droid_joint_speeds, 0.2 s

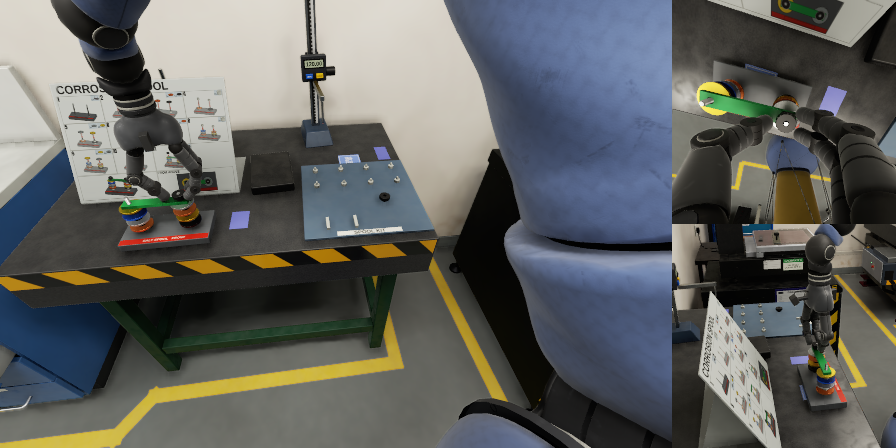R joints 141 -6 -146 99 -23 42 -72, 754 92 128, 0 0 -100, -6 -100 0, 28, tips 0 -26 177, 15 25 178, -15 24 178. Torso joints 510. Base. Camera 132 -33 530, 67 -27 -69, -38 -93 0

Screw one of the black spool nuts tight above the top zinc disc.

[0.01, -0.02, -0.03, 0.01, 0.03, 0.01, -1.75, 0.82, 0.000, 0.000, 0.000, 0.000, 0.000, 0.000, 0.000, 0.000, 0.000, 0.002, 0.000, 0.000, 0.00]
